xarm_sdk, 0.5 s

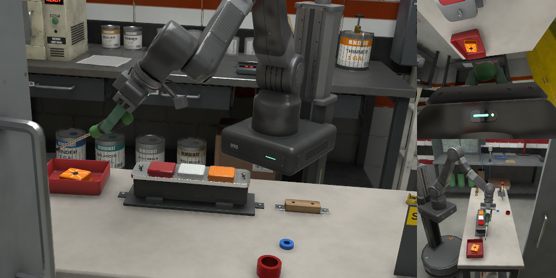R 662 -65 196, 28 -53 -80, 88 48 0, 33. Base. Camera 1318 695 546, -75 -56 -36, -62 79 5
arm.set_servo_cartesian([662.0, -65.1, 195.9, -179.7, 36.8, 118.7])
arm.set_gripper_position(251)
base.move(0.0, 0.0, 0.0)

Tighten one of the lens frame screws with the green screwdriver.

arm.set_servo_cartesian([604.1, -59.5, 268.3, -179.4, 3.6, 137.3])
arm.set_gripper_position(177)
base.move(0.0, 0.1, 0.0)
